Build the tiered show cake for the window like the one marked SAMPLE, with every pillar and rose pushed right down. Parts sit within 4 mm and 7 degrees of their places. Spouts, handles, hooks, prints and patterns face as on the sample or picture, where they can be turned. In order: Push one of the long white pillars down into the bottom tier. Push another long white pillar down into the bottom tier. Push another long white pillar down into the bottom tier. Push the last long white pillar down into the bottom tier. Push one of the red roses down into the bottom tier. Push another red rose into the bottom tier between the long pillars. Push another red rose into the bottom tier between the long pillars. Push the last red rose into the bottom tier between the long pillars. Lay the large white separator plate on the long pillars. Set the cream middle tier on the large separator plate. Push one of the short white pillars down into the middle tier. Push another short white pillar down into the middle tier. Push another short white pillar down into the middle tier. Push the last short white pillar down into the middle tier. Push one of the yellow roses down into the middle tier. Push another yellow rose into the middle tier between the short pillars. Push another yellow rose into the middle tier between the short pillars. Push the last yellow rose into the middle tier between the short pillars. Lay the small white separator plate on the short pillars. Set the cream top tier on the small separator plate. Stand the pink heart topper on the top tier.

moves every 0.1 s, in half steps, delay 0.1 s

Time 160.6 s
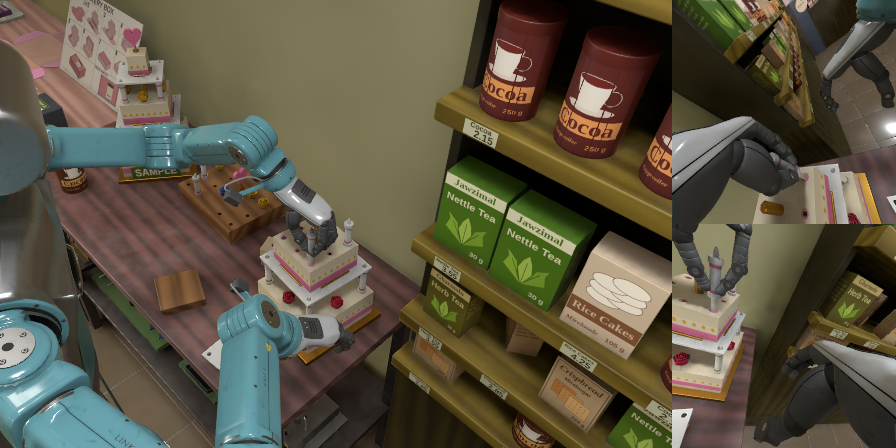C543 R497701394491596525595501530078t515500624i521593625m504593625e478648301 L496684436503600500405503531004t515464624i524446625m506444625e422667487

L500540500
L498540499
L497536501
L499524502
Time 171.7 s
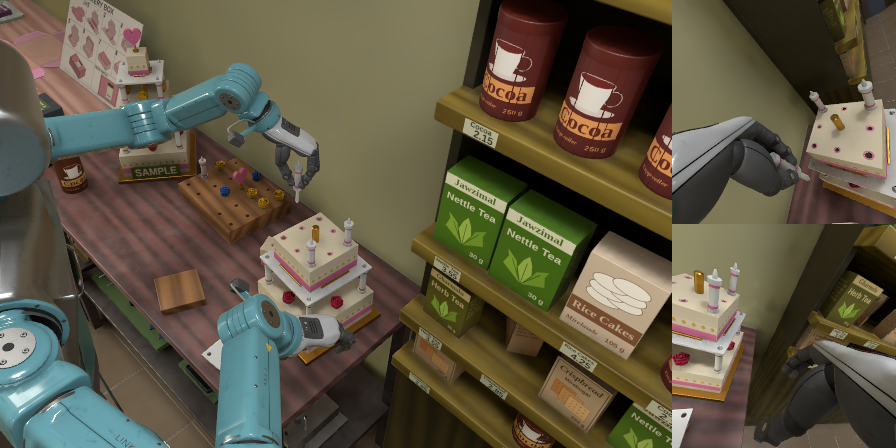C543 R497701394491596525595501530078t515500624i521593625m504593625e478648301 L492676474499600500400499501004t515464624i524445625m506446626e413664501

L542508465499512497500
L519526485499506497500e504506493
L504524497
L499510502500500500500
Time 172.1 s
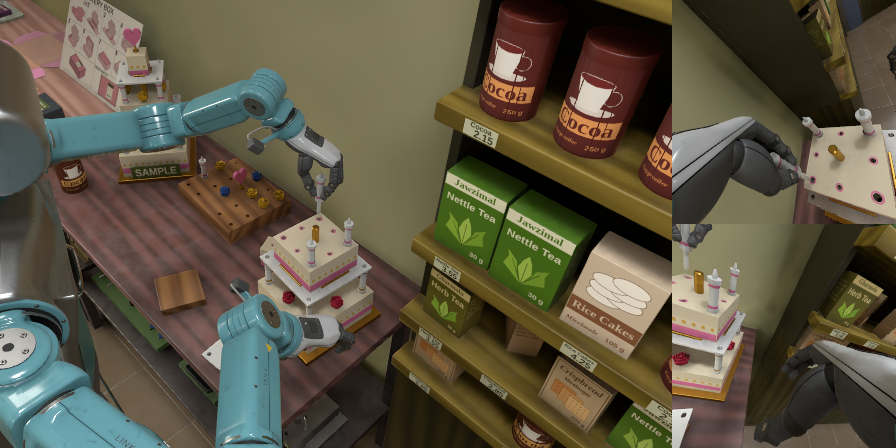C543 R497701394491596525595501530078t515500624i521593625m504593625e478648301 L499678467500600500400500509004t515464624i524445625m506446626e417663497

hold
L500500500
hold
L498502499502500496500
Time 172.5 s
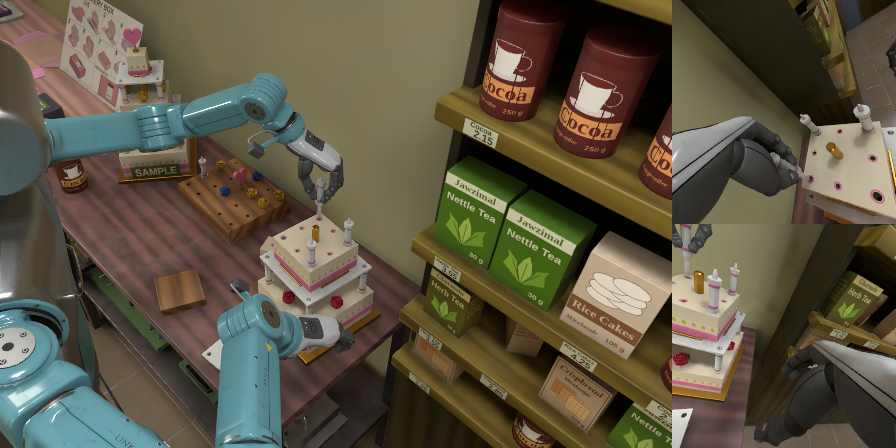C543 R497701394491596525595501530078t515500624i521593625m504593625e478648301 L499679468500600500400500509004t515464624i524445625m506446626e417663497

L497506496503500495500
L496512498503500495500
L498514499
L500514500
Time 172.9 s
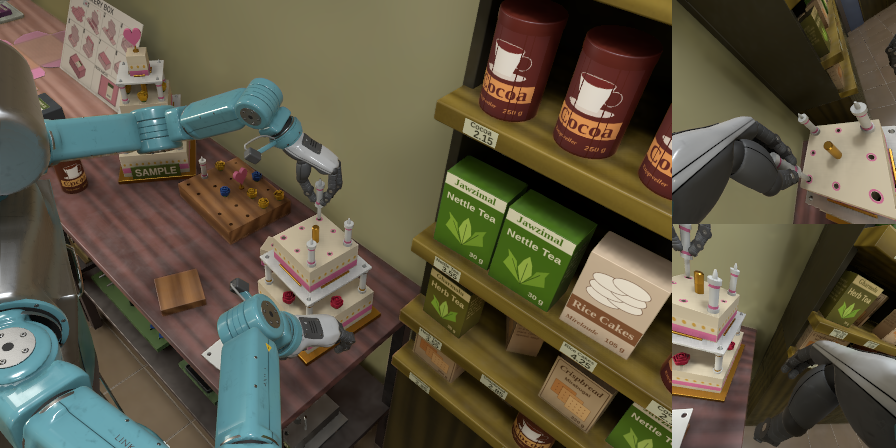C543 R497701394491596525595501530078t515500624i521593625m504593625e478648301 L499681467503600501400503509004t515464624i524445625m506446626e415665498

L500514500
hold
hold
L500504500500500500500
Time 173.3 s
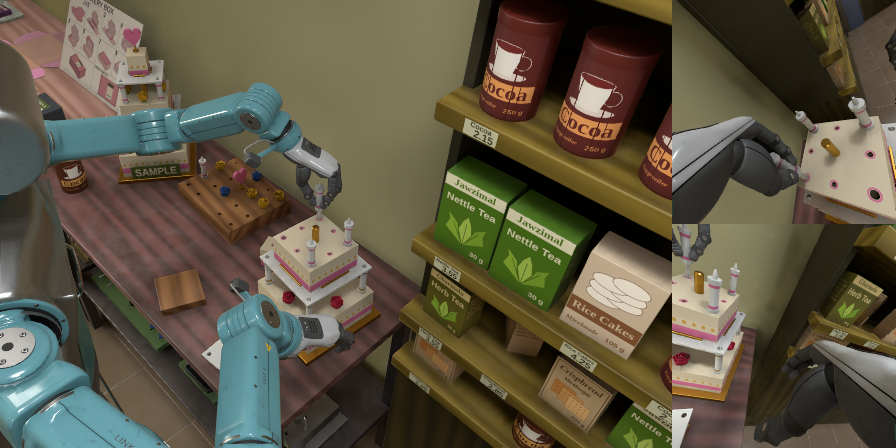C543 R497701394491596525595501530078t515500624i521593625m504593625e478648301 L499682467504600501400504509004t515464624i524445625m506446626e415666498

hold
L500506500
L500516500
L500528500
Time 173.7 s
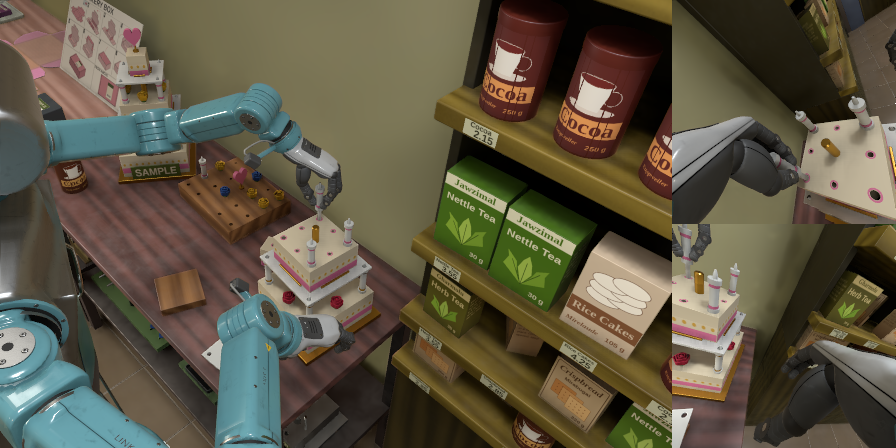C543 R497701394491596525595501530078t515500624i521593625m504593625e478648301 L499683467504600502400504509004t515464624i524445625m506446626e415666498

L497538501
L498542499
L500542500
L500538500t499485495
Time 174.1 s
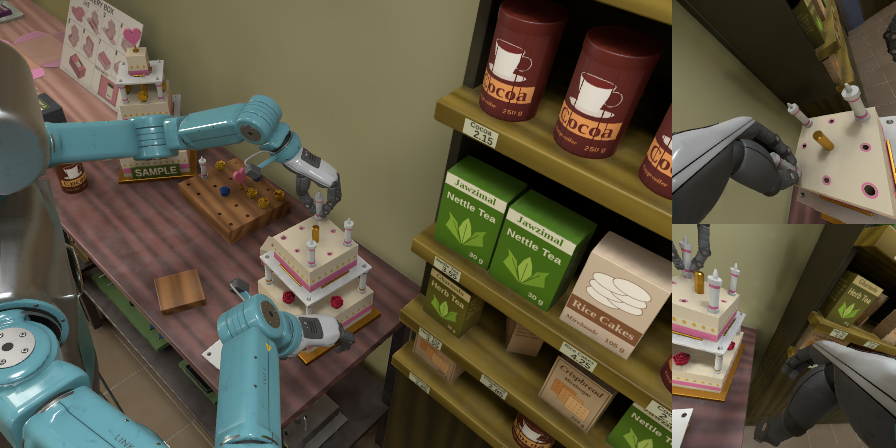C543 R497701394491596525595501530078t515500624i521593625m504593625e478648301 L499690467504600502400504509004t515464624i523445625m506446625e413671498

L498526499
L497524501t502483494
L499514502
L497504501
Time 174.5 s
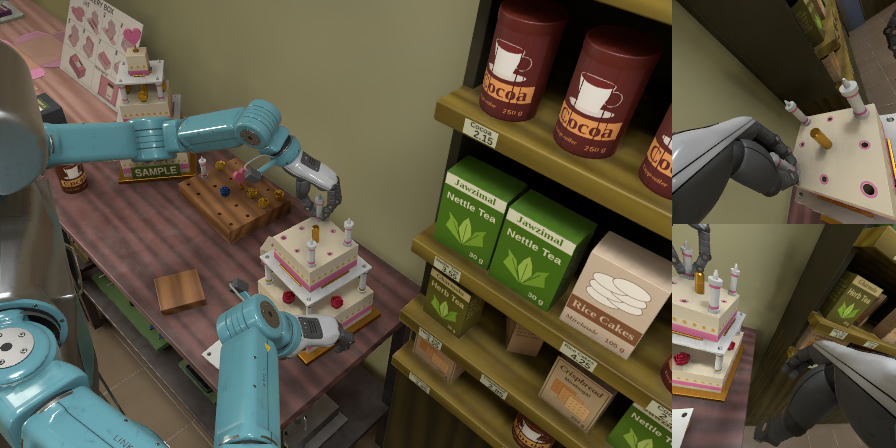C543 R497701394491596525595501530078t515500624i521593625m504593625e478648301 L499690467505600502401505509003t515464624i523445625m506446625e413671498

L500502500
hold
hold
hold
Lt501488496i499506498m500507497
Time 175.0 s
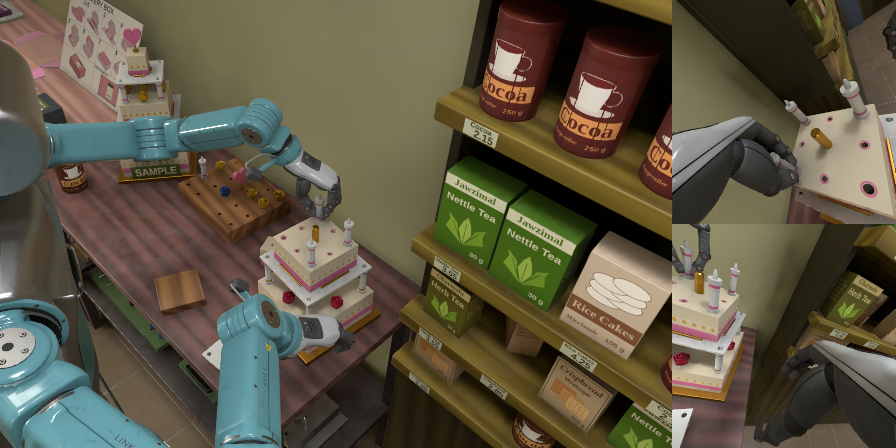C543 R497701394491596525595501530078t515500624i521593625m504593625e478648301 L499690467504600502400504509005t515465624i524444625m506446626e413671498

Lt500496499i500502499m500502499
Lt500501500i500499500m500499500
Lt500501500i500499500
Lt500502500i499498500m500498500
Lt500502500i500498500m500497500
Lt500506500i500493500m500492500
Lt500509500i500488500m500485500
Lt500506500i500490500m501484500
Li500495500m501492500
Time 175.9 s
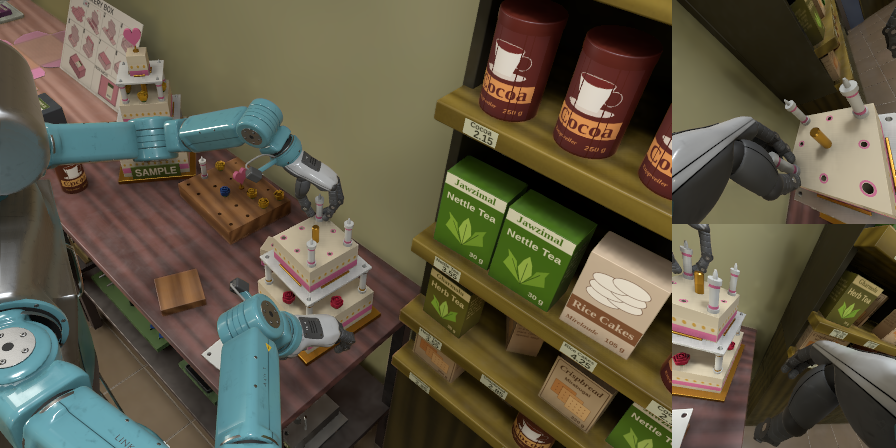C543 R497701394491596525595501530078t515500624i521593625m504593625e478648301 L499690467504600502400503509023t515473624i524435625m506435625e413671498

Lm501500500
hold
L500496500
L500480500
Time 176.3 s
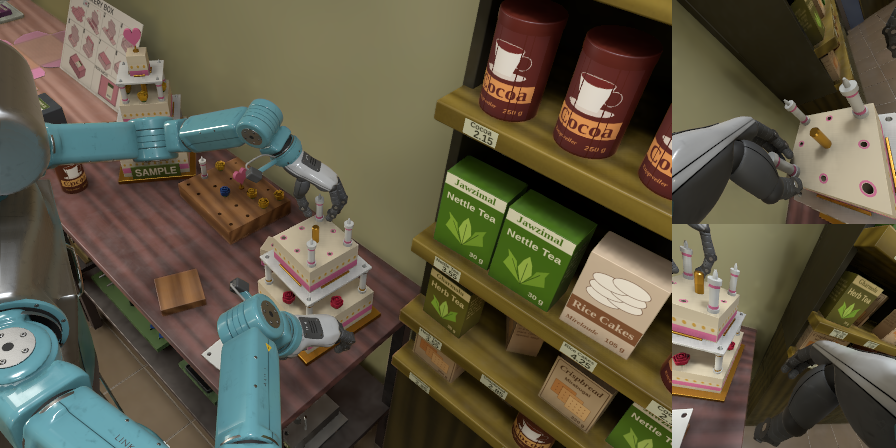C543 R497701394491596525595501530078t515500624i521593625m504593625e478648301 L499690467504600501400503509027t515474624i524432625m507431625e413671498

L500458500
L500428500
L496410504500498500500
L477430524500486500500
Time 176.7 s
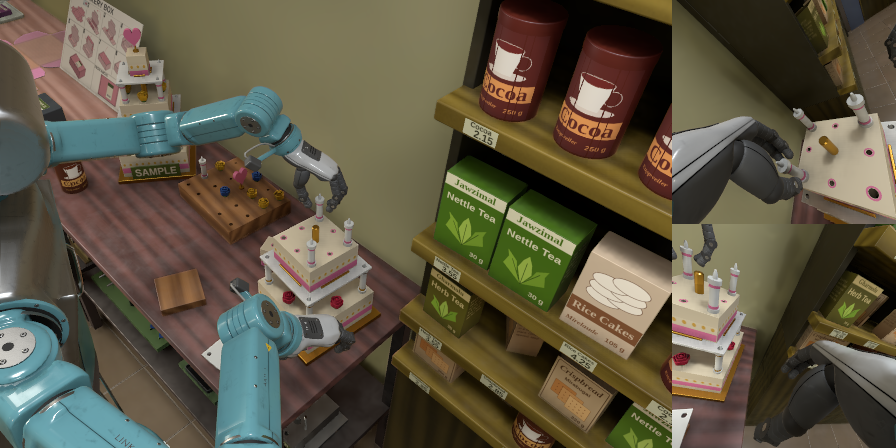C543 R497701394491596525595501530078t515500624i521593625m504593625e478648301 L499682467504600501400504509027t515474624i524432625m507432625e415666498

L457464550500474500500
L442502567497466501500
L434526572497464501500e440522548
L433538574499462502500
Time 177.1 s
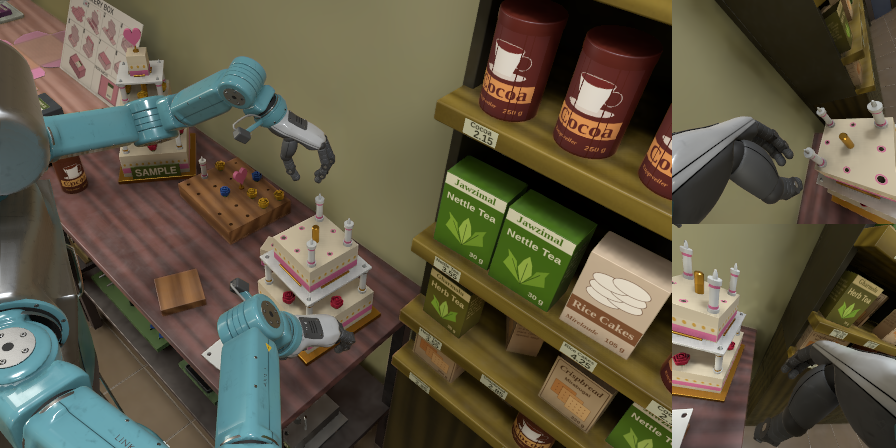C543 R497701394491596525595501530078t515500624i521593625m504593625e478648301 L491672476504600501400504493027t515474624i524432625m507432625e411663504

L433538574499462502500
L433538574499460502500
L433538576499460502500
L431538575499462502500
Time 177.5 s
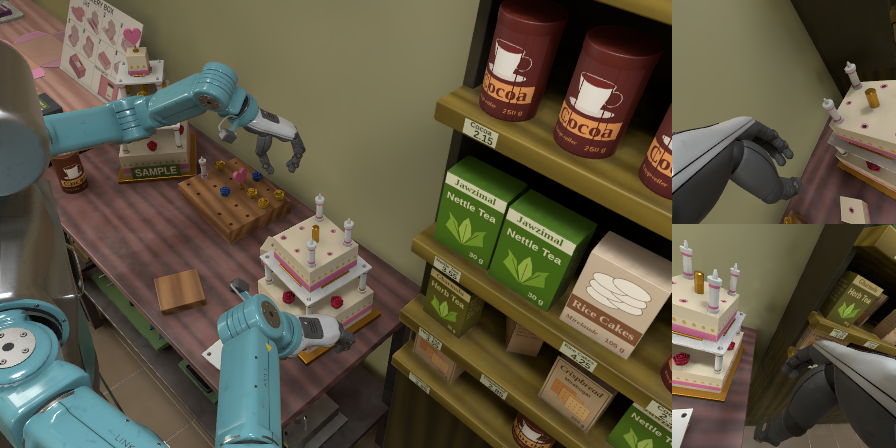C543 R497701394491596525595501530078t515500624i521593625m504593625e478648301 L475681494503600501408503461027t515474624i524432625m507432625e392670514

L432536573499462502500
L433536574501462503500
L433538574501462503500
L433538574500462500500e426498518
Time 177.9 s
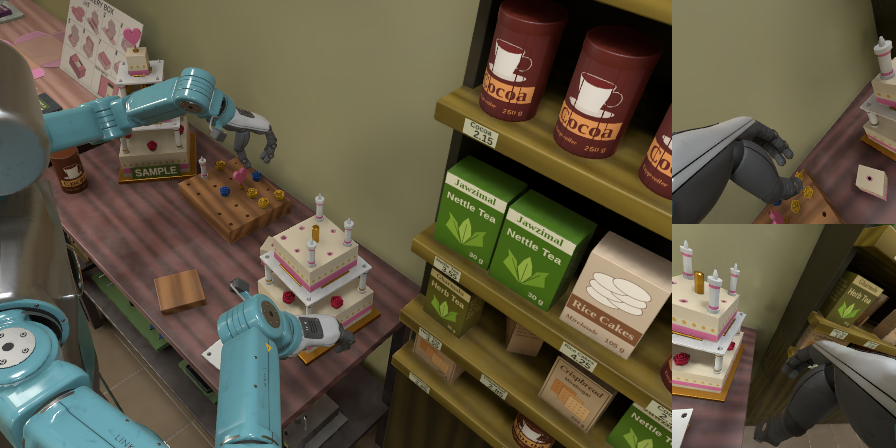C543 R497701394491596525595501530078t515500624i521593625m504593625e478648301 L460689510502600501422502437027t515474624i524432625m507432625e377673519

L433538574500460500500e427492517
L433536574499460502500
L433536574499462502500
L433538574499462502500
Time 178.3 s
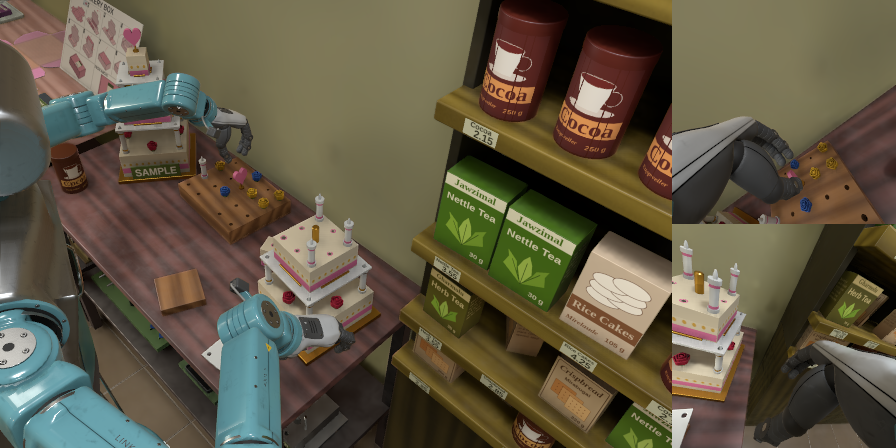C543 R497701394491596525595501530078t515500624i521593625m504593625e478648301 L448696523501600501441502419027t515474624i524432625m507432625e365672521

L433538576499462502500
L431536575500462500500
L433538574500462500500
L439542568499464502500
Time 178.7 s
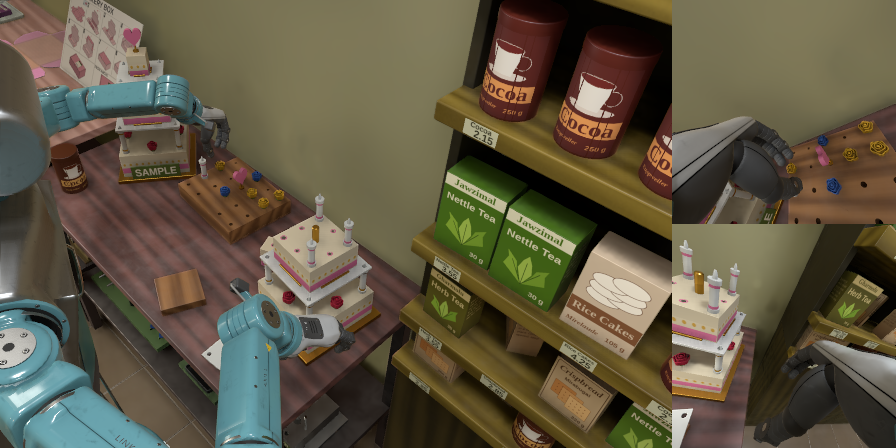C543 R497701394491596525595501530078t515500624i521593625m504593625e478648301 L433704539501600500465500406027t515474624i524432625m507432625e352669522

L446546558499468502500
L465546538500480500500
L482542518502490501500
L496526504
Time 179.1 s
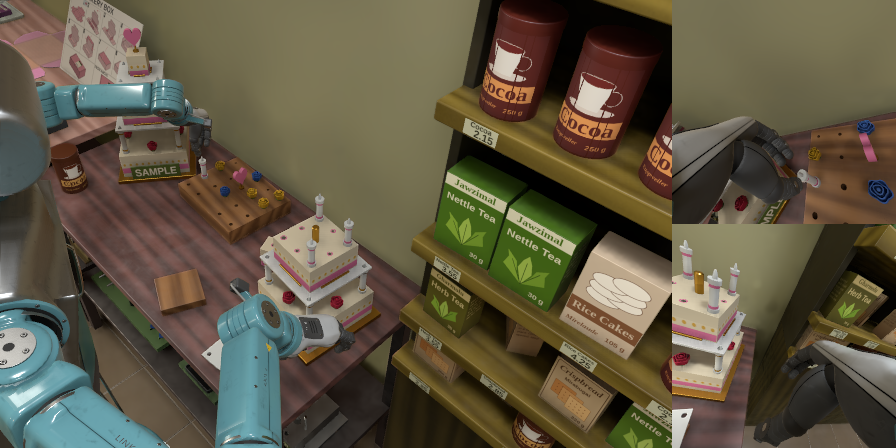C543 R497701394491596525595501530078t515500624i521593625m504593625e478648301 L422714551500600499487500401027t515474624i524432625m507432625e345667521

L500508500500500500500
hold
hold
L503518499
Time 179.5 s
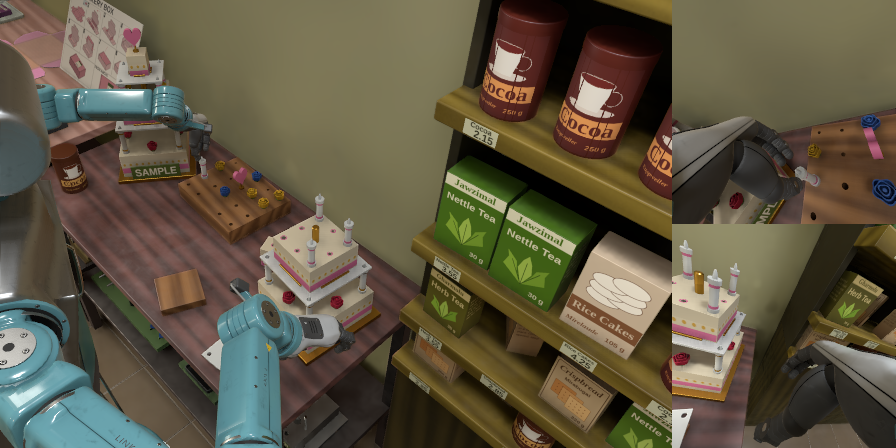C543 R497701394491596525595501530078t515500624i521593625m504593625e478648301 L422717552500600500488500401027t515474624i524432625m507432625e345668521

L504536500
L503554499
L500562500e504518493
L500558500
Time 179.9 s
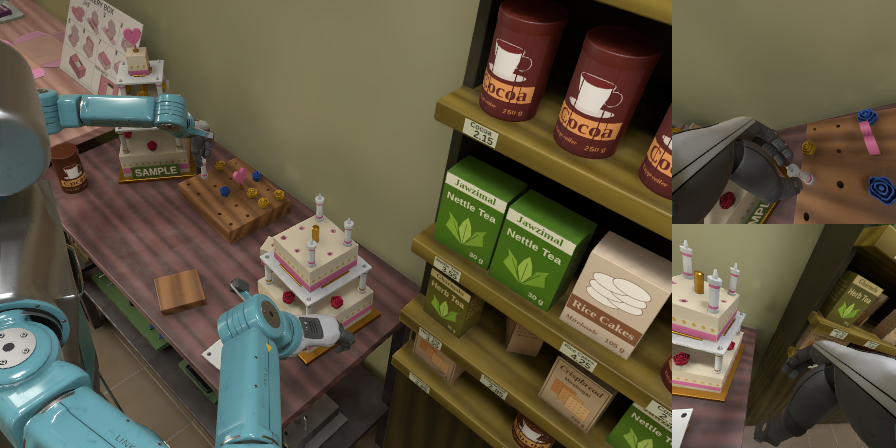C543 R497701394491596525595501530078t515500624i521593625m504593625e478648301 L422725552500600499488499401027t515474624i524432625m507432625e346672519

L500544500
L501524498
L500508500
hold
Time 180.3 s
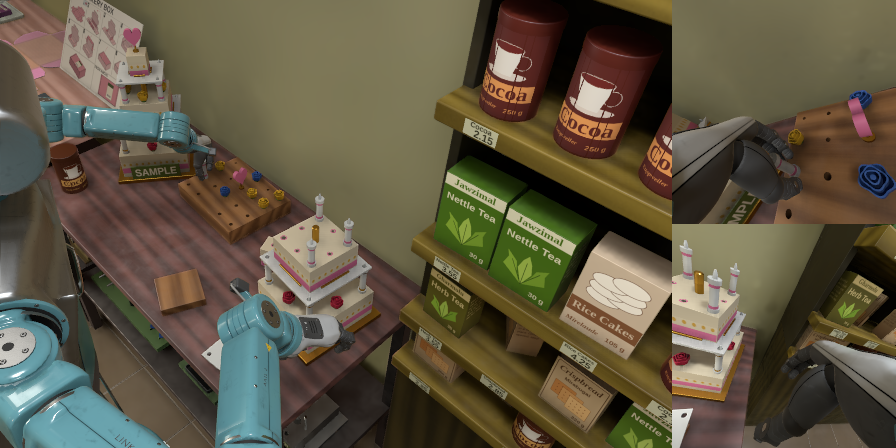C543 R497701394491596525595501530078t515500624i521593625m504593625e478648301 L422733552500600500488500401027t515474624i524432625m507432625e347674518

hold
Lt500498500i500502500m500502500
Lt500495500i500505500m500505500
hold
Lt500496500i500505500m500505500
Lt500496500i500505500m500505500
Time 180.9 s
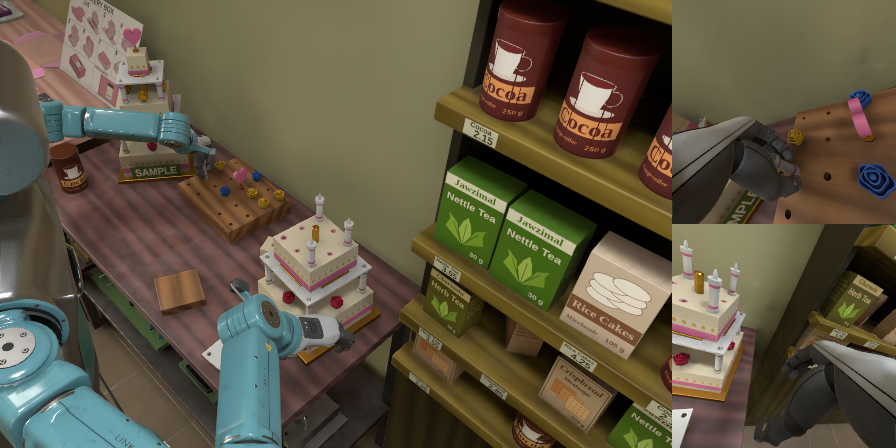C543 R497701394491596525595501530078t515500624i521593625m504593625e478648301 L422733552500600500488500401020t515471624i524436625m507436625e347674518

Li500505500m500505500
Lt500496500i500505500m500505500
Lt500496500i500505500m500505500
Lt500496500i500505500m500505500
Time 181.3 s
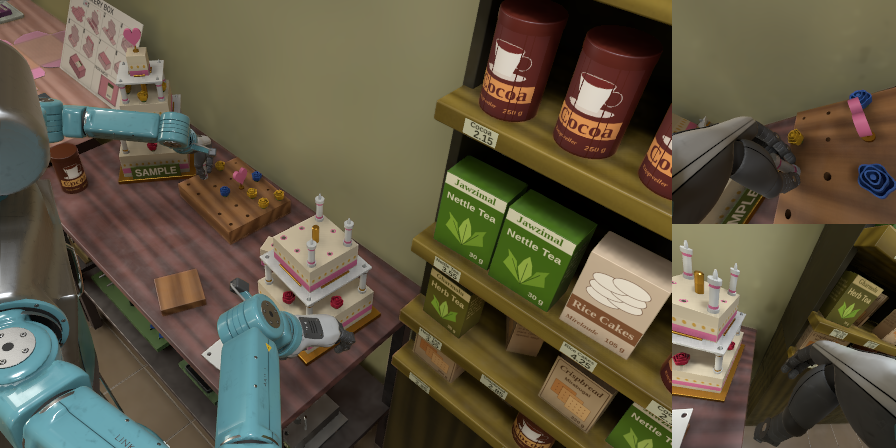C543 R497701394491596525595501530078t515500624i521593625m504593625e478648301 L422733552500600500488500401010t515467624i524441625m507441625e347674518

Lt500501500i500505500m499500500
Lt500498499i500502499m499502499
Lt500492498i499503499m499505498
Lt501485496i498505498m500507497
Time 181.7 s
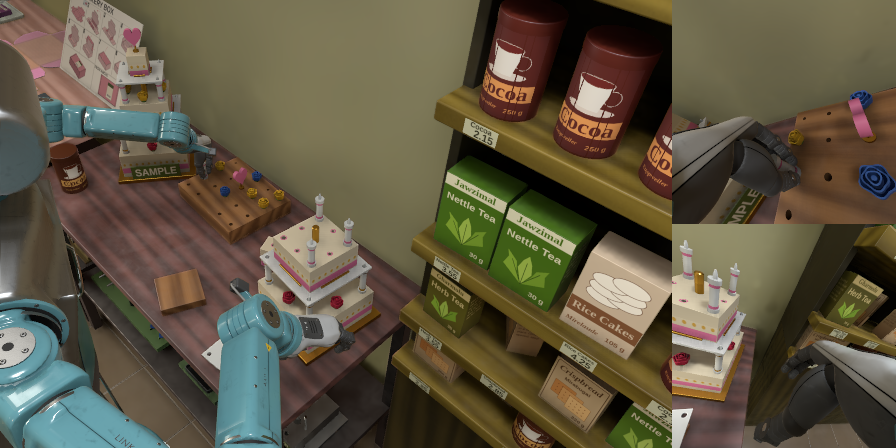C543 R497701394491596525595501530078t515500624i521593625m504593625e478648301 L422733552500600500488500401008t515467625i524445626m506442626e347674518

Lt501487496
Lt501487496m500508497
hold
L501498498i499506498m499509496
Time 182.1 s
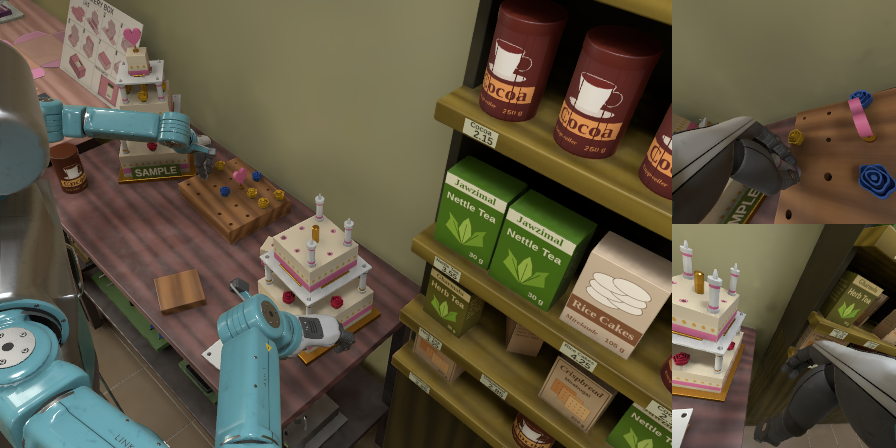C543 R497701394491596525595501530078t515500624i521593625m504593625e478648301 L422733552500600500488500401006t516464624i523445626m506442626e347674518

L501484498t501486495i499507497m499510495
L501462498t501484495i499508497m499511495
L502438496500502500500t500486495i499507497m500510495
L505426491500504500500t500489496i499505498m500509496
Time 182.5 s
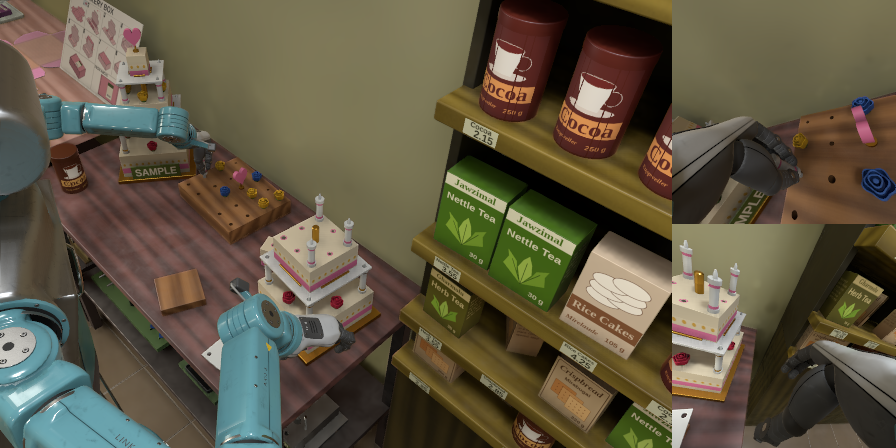C543 R497701394491596525595501530078t515500624i521593625m504593625e478648301 L422726552500600500488500401005t516464624i524446625m506442626e346671519

L521430468498514499500
L535440444500524500500t501488496i498505498
L546450427500532500500
L551456418500538500500
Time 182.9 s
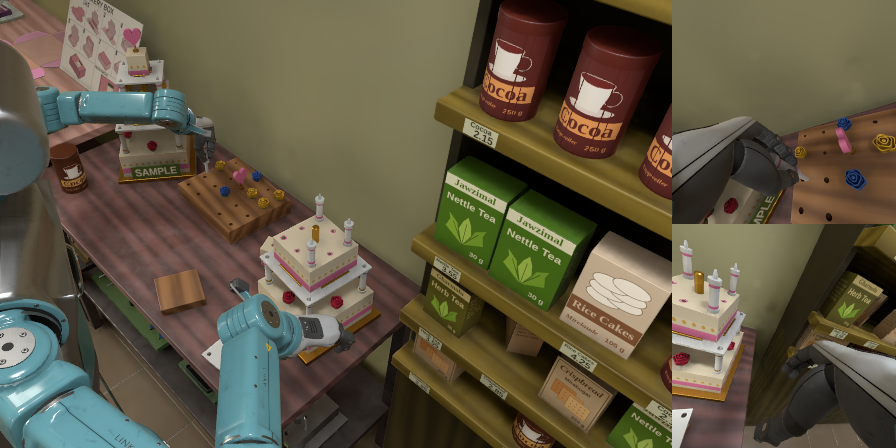C543 R497701394491596525595501530078t515500624i521593625m504593625e478648301 L427714543500600500475500403004t515464624i524446625m506443626e347669520

L552460414498540499500t501487496e535508502
L552462414497538501500e544510502
L552460414499538502500t501486495
L552460414500538500500
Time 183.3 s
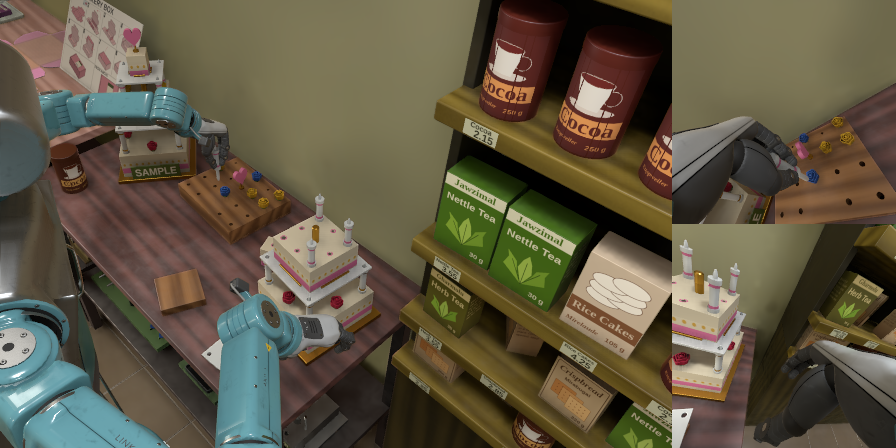C543 R497701394491596525595501530078t515500624i521593625m504593625e478648301 L440704523500600500446500416004t515464624i524446625m506443626e357672521

L552460414500538500500
L552460414498538499500i498506497
L552462414498538499500
L552462414500538500500
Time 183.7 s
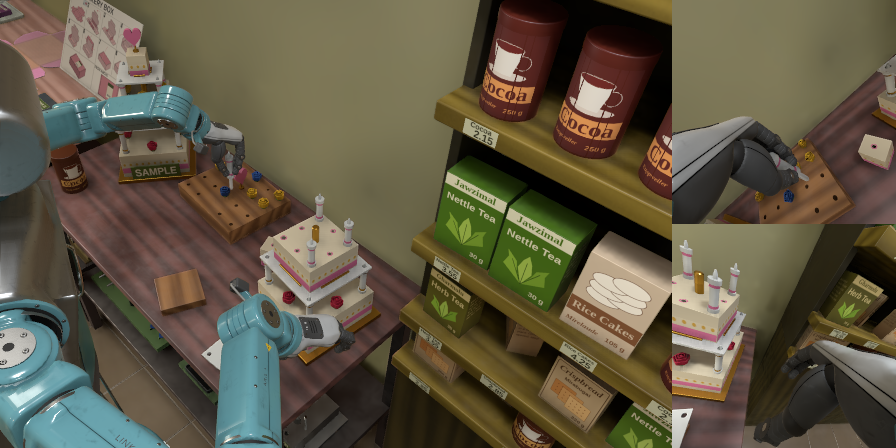C543 R497701394491596525595501530078t515500624i521593625m504593625e478648301 L449696507500600500427500432004t515463624i524446625m506443626e367675519

L552460414500538500500
L552460414498538499500e576490483
L552460414498538499500e576484478
L551460416500538500500
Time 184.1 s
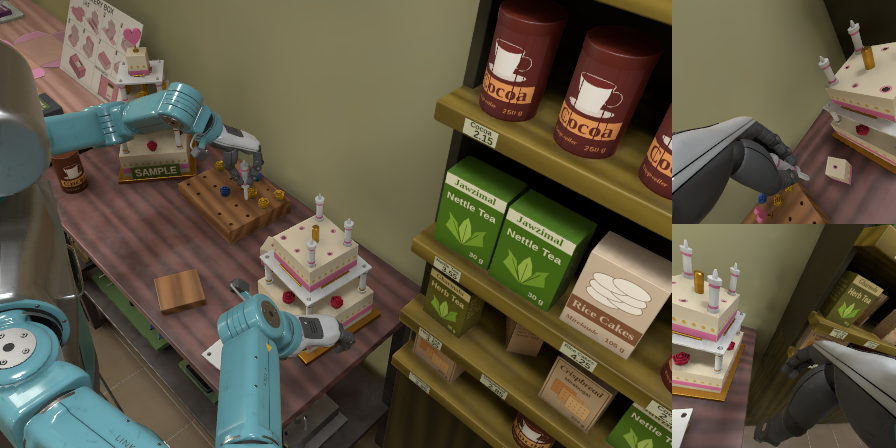C543 R497701394491596525595501530078t515500624i521593625m504593625e478648301 L461688489500600500411500455004t515463624i523446625m506443626e384674516

L551460416500538500500
L552462414498538499500
L552460414498538499500
L551462416500538500500
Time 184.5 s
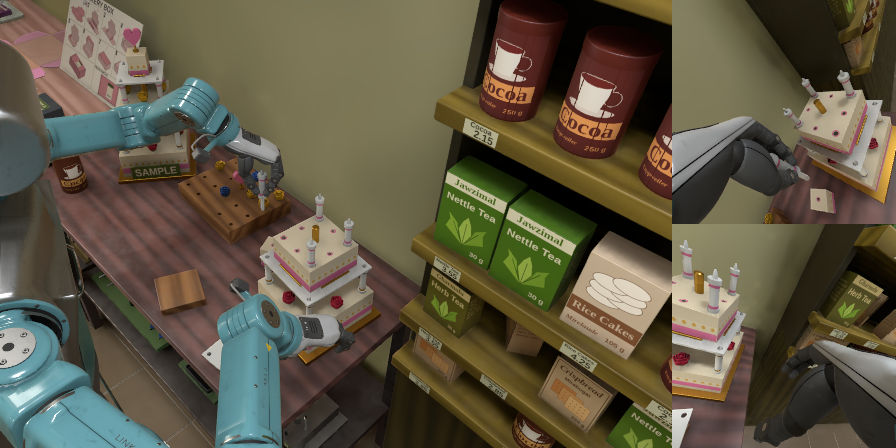C543 R497701394491596525595501530078t515500624i521593625m504593625e478648301 L472680470500600500402500481004t515463624i523446625m506443626e400671509

L550472420500536500500
L542486430498532499500
L527512455498520499500
L512528481499508497500m500509496
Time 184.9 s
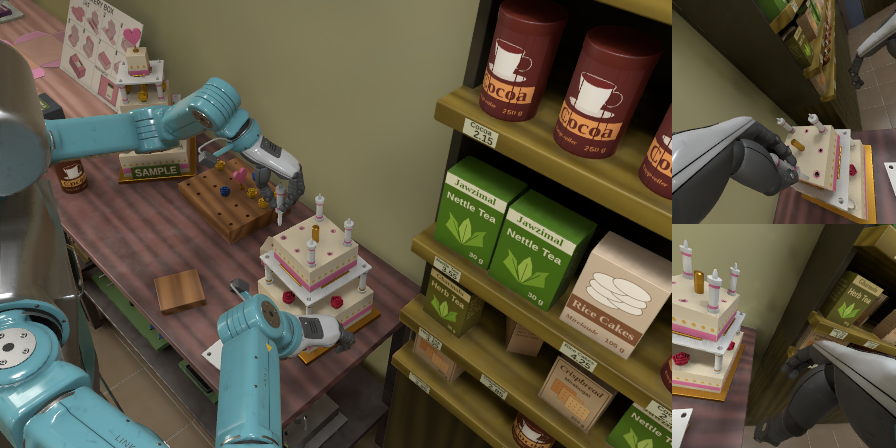C543 R497701394491596525595501530078t515500624i521593625m504593625e478648301 L481675455499600500400499506004t515463624i523446625m506443626e413666500

L503524495
L501510498
L500502500500500500500
hold
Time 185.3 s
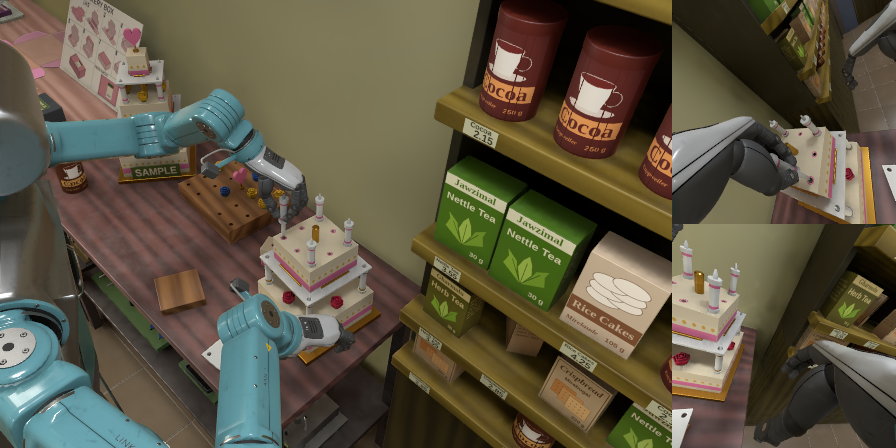C543 R497701394491596525595501530078t515500624i521593625m504593625e478648301 L482679453500600500400500508004t515464624i523446625m507443626e413669499

L499500502
L498504499503500499500
L498506499506500496500
L496510498507500495500
L496512498506500496500
